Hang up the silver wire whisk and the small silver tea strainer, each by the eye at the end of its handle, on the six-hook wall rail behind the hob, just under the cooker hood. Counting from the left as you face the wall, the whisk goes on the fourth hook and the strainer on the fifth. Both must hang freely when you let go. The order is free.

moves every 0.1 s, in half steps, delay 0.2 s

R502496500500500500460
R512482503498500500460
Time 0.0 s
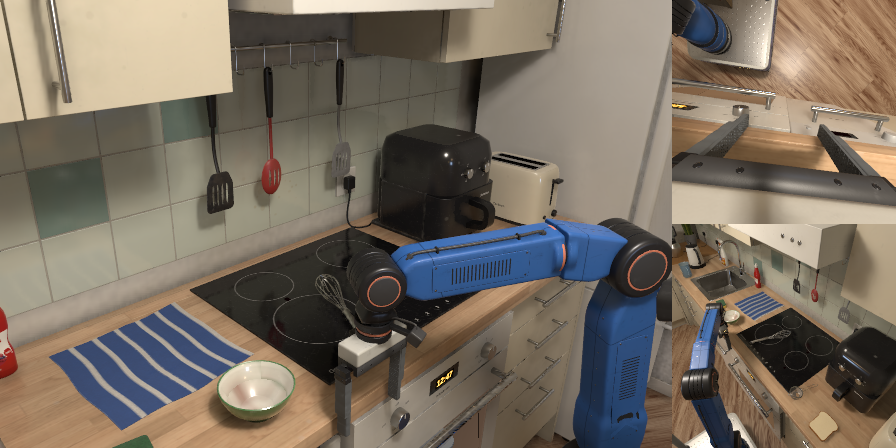C524 R521690459501600500429500430128

R525458511494502497460
R529440531490506497460
R520436556488510495460
R504442579490512495460
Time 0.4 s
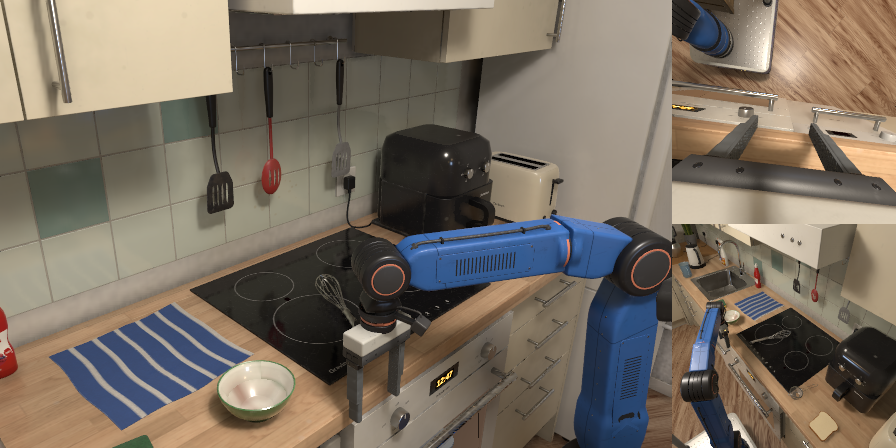C524 R524685461502600497428499431086

R486456597492516495489
R475468606493518493500
R473476610495520493500
R475482610495520493500
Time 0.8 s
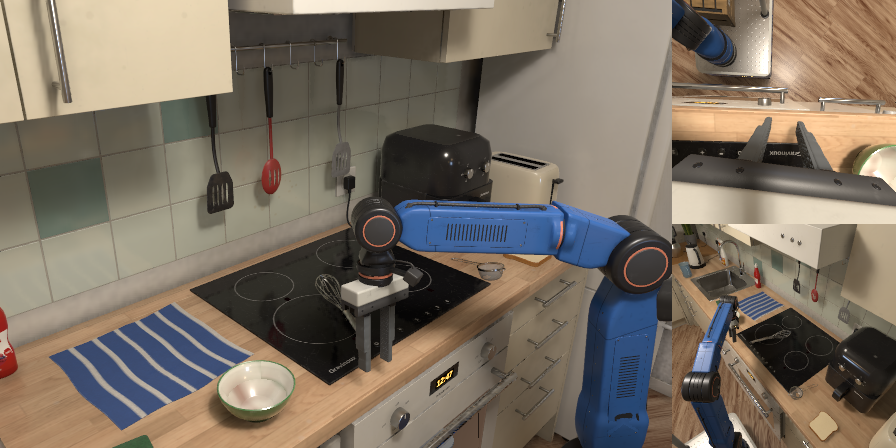C524 R524674479504599489421496439045

R479484610495518493500
R477486608495518493500
R477486602495516493500
R481490590495514493500
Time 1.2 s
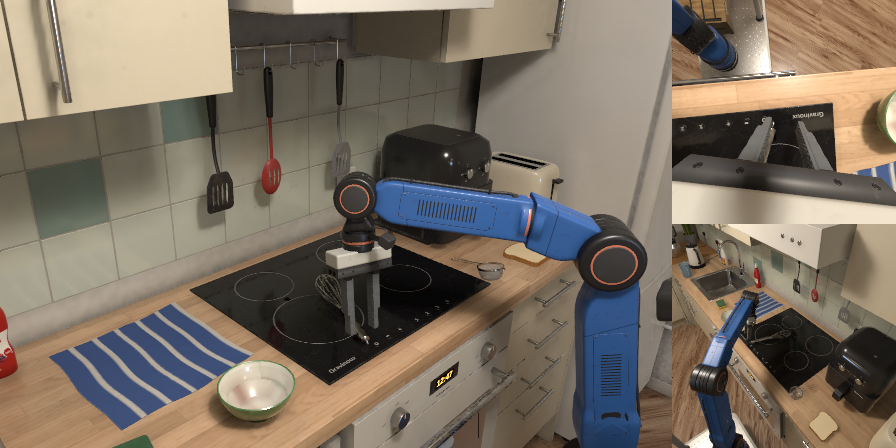C524 R518670503507598482413497451045

R484492577497512494500
R488490557498510496500
R492492541498506498500
R497494526500504500500
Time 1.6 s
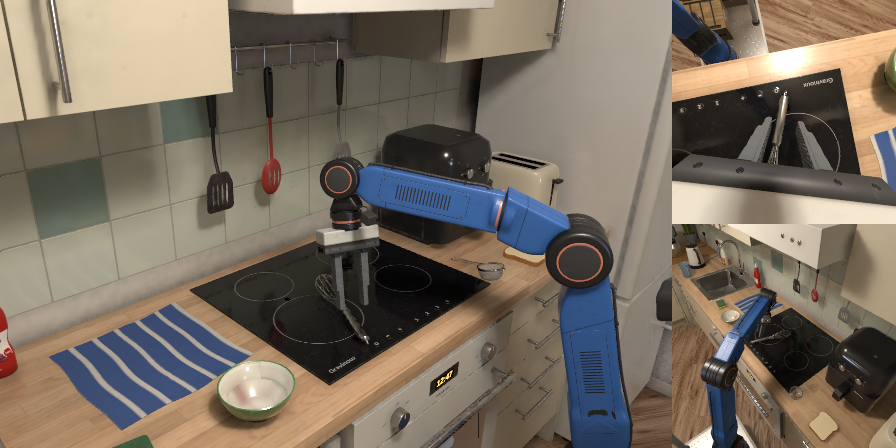C524 R514668522509597477408499460045

hold
hold
hold
hold
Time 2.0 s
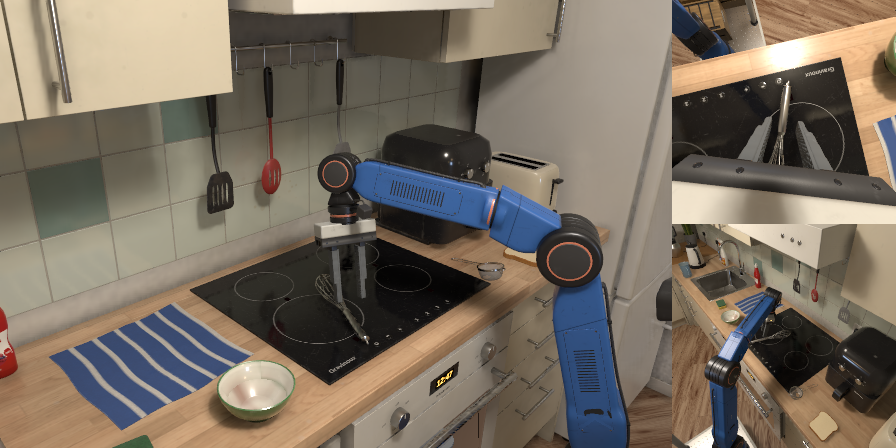C524 R513668526509597476407499462045

hold
hold
R502494498
R502492496
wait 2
R502500496
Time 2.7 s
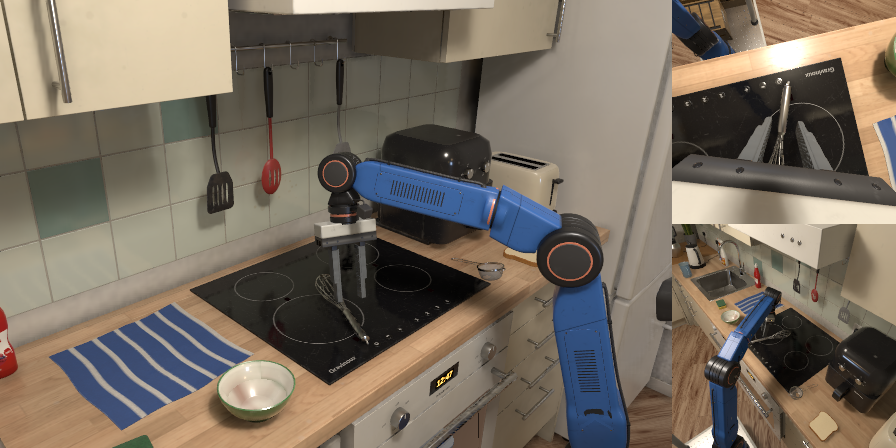C524 R513667526509597476407499462045

R505510486
R511520475498500498500
R513532469
R513540471
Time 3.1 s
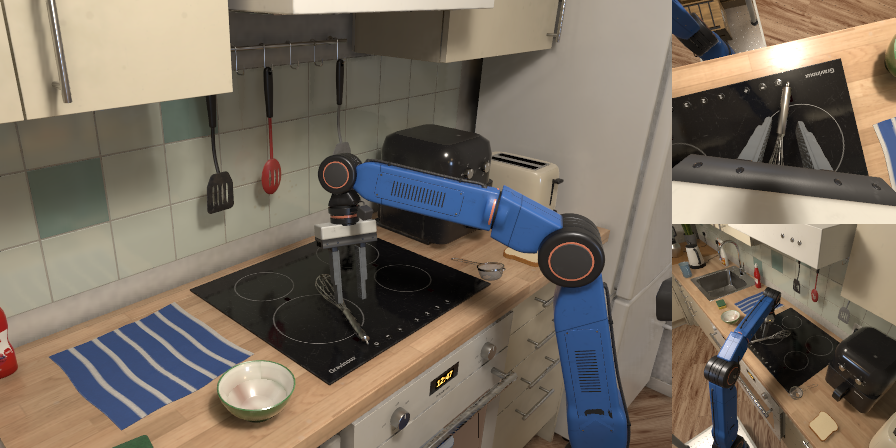C524 R514669525509597476407500462045

R512538479
R507534487
R505526492500498500500
R505518494
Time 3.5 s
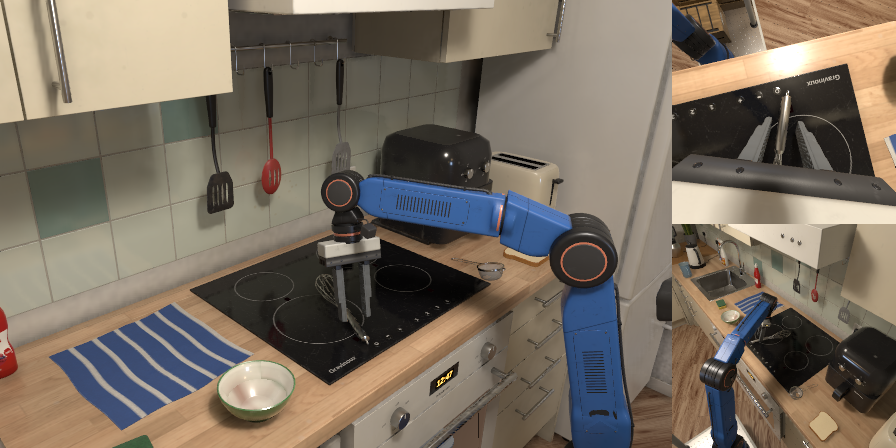C524 R516677519510596476407500462045

hold
hold
hold
hold
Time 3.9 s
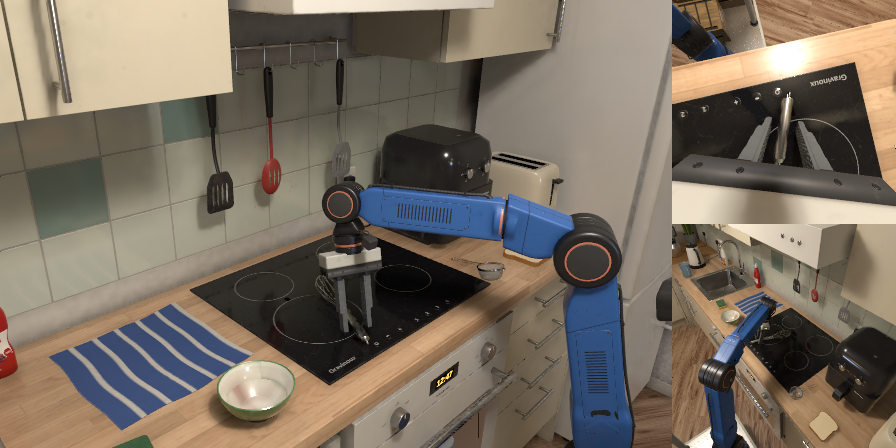C524 R517682518511596476408500461045

R500498500500500500460
R500498498500500500460
R500496498500500500460
R502496498
R502496500500500500467
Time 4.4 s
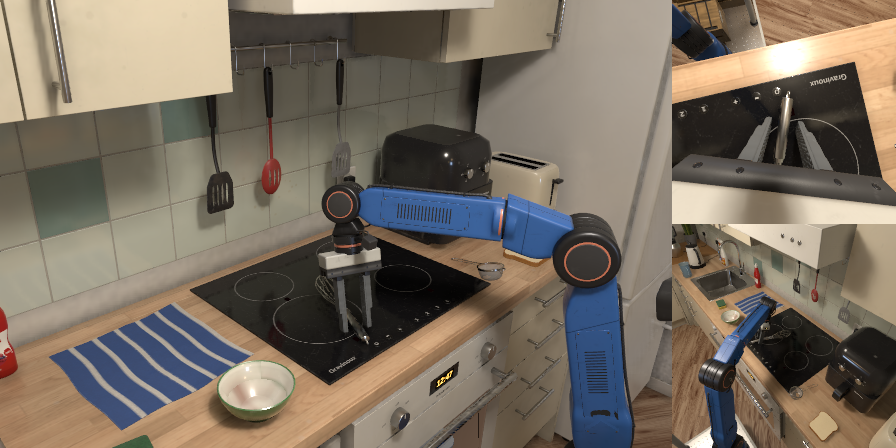C524 R517682518511596476408500461045

hold
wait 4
R501478506504498504500
R503458514509494509500
R499448526515488514500
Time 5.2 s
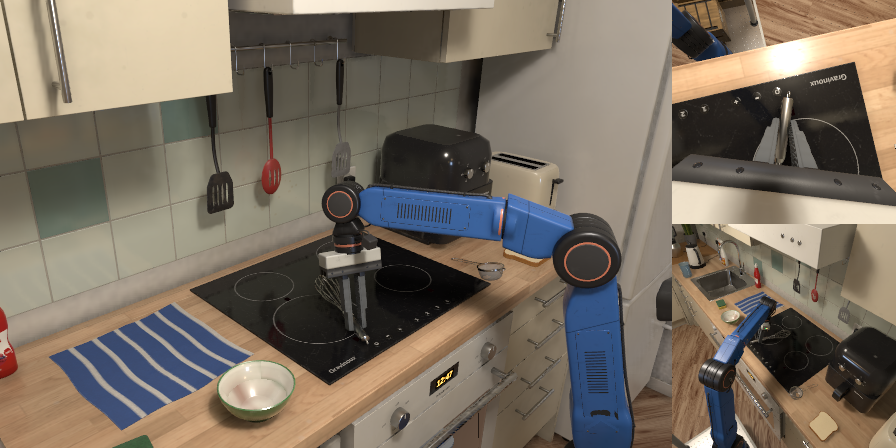C524 R517682518511596476408500461020

R495452534520482518500
R490454541528478523500
R488454543531476527500
R487454545534474526500
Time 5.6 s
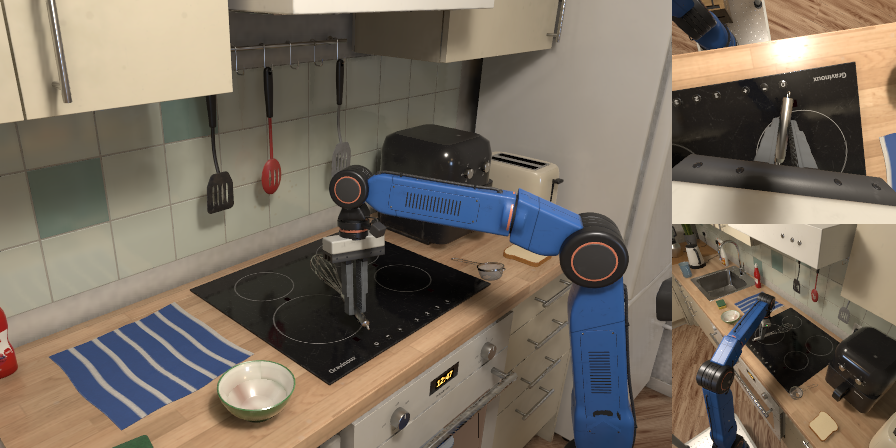C524 R516673524503599485412496454020

R487452545536472524500
R485450545536472522500
R485446545536472522500
R485444547538472522500
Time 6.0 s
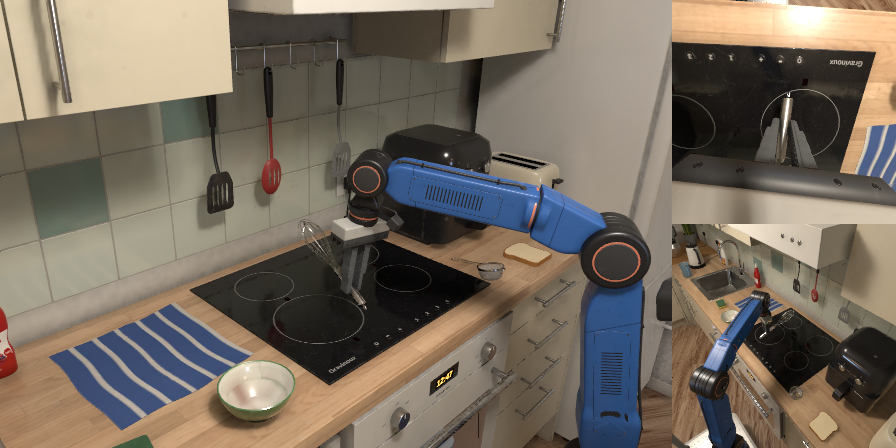C524 R513664533486599508423494436020

R485442545540474520500
R485440545542476518500
R485440545543476516500
R488438543543474516500
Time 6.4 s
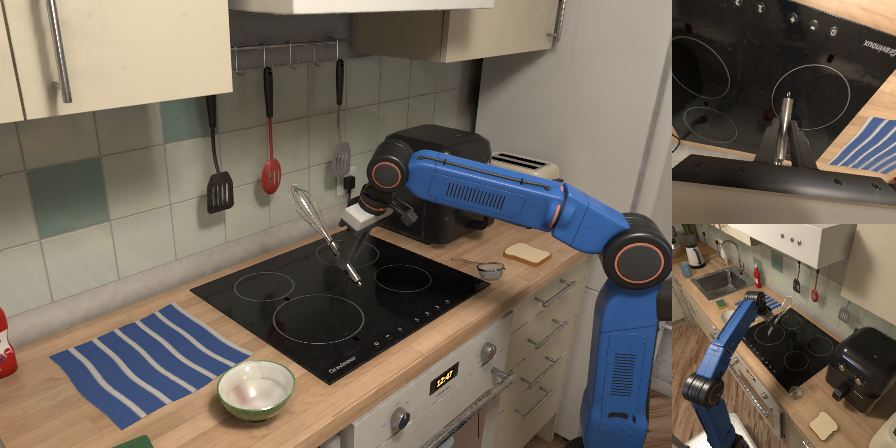C524 R510653544468590528438503421020

R488440541543476514500
R488442539545476515500
R486442539545476513500
R486440539545478513500
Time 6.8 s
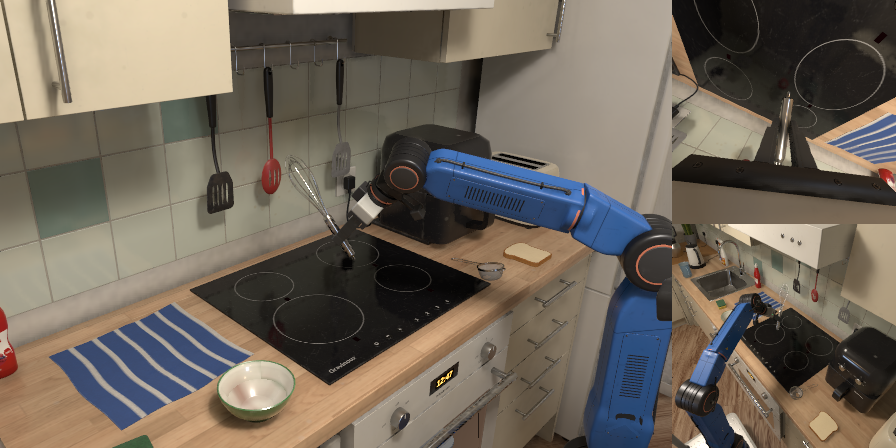C524 R507641553452575546452522415020

R486440539545480513500
R486438541547482511500
R488434543549482511500
R490432543549482509500
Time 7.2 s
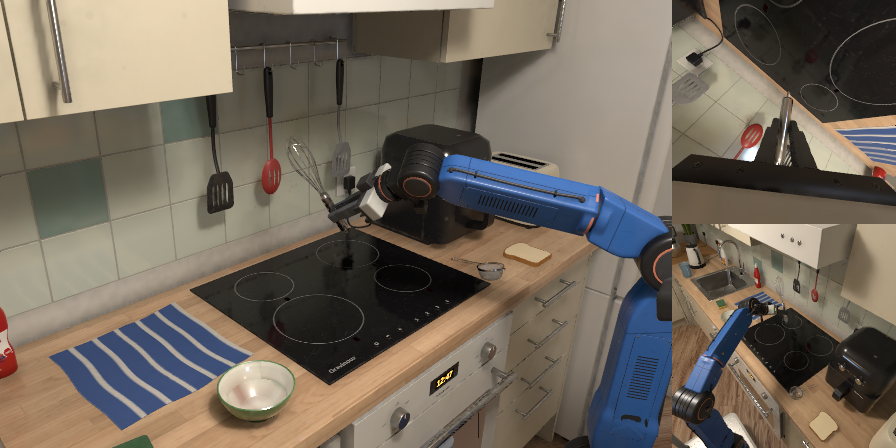C524 R503629562438553558463546419020

R492430543549482509500
R492430543552484507500
R492430543552484505500
R494430542552484503500
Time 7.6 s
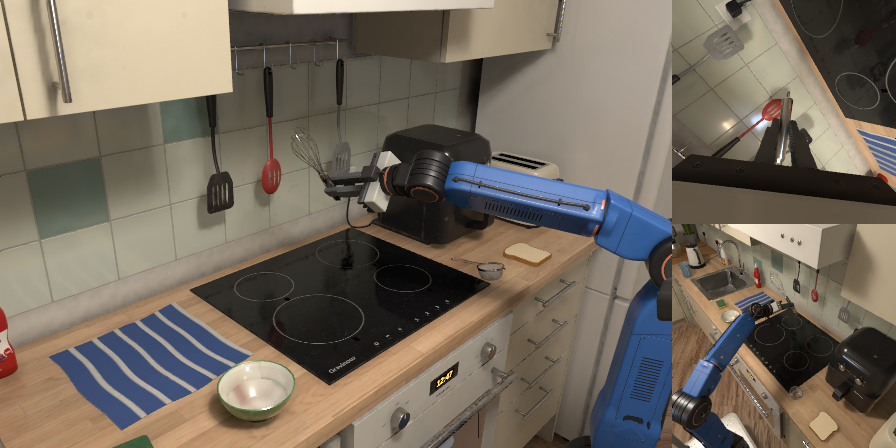C524 R501615572427527563470570435020

R494430542552482501500
R492430535550482499500
R493430531547482497500
R495424532547482497500
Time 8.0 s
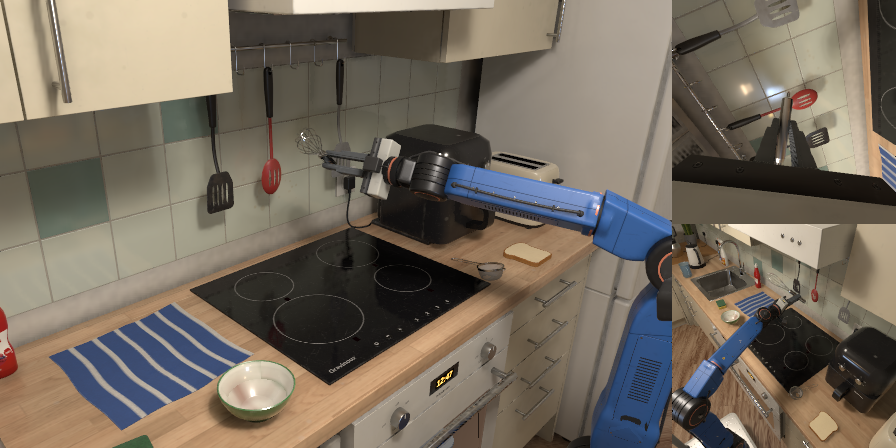C524 R499601581419503559476589463020

R494416536549482495500
R499418534545482495500
R501430530539486494500
R503444526531488495500
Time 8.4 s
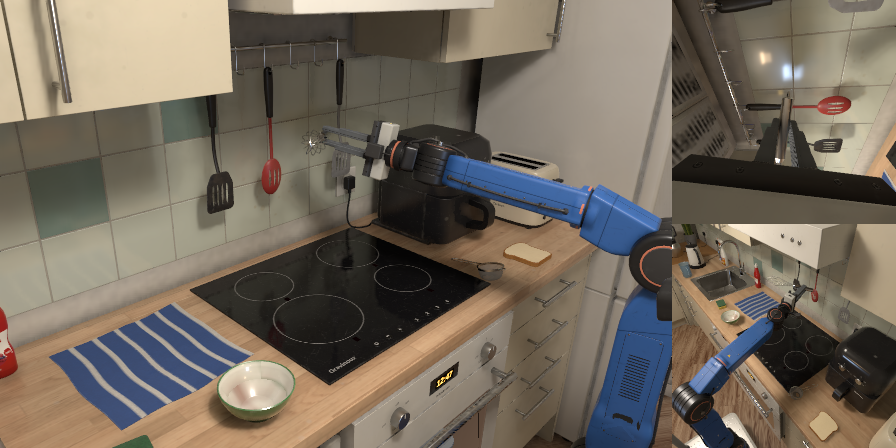C524 R497587589412487545482598493020

R504460521525492494500
R505474513515496495500
R502486502506498499500
hold
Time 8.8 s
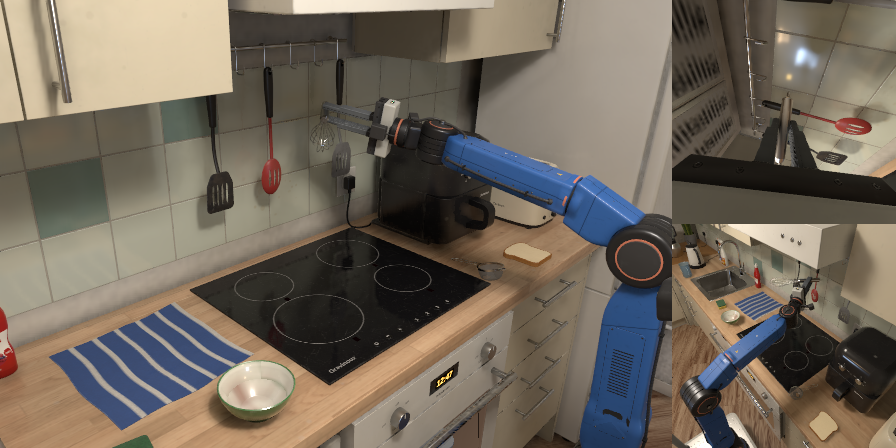C524 R497576595407483533487598515020

hold
hold
hold
hold
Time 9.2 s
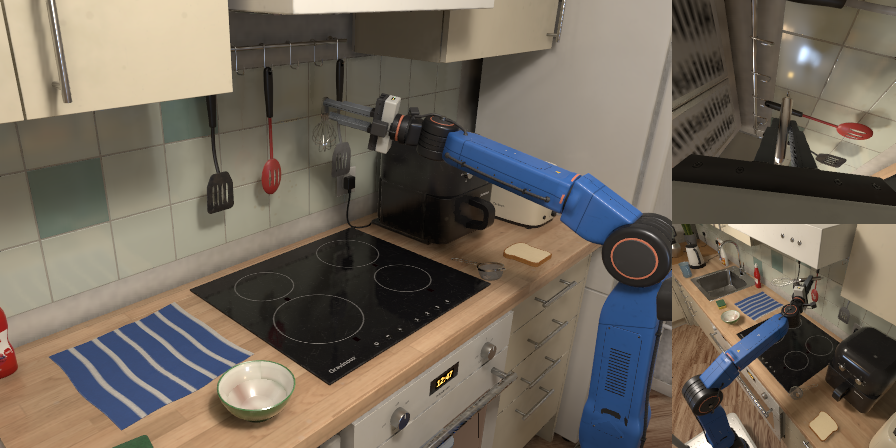C524 R497575596407482531488598518019

hold
R500494496
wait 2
R498492496
R490474495500496500500
R478454496502494500500
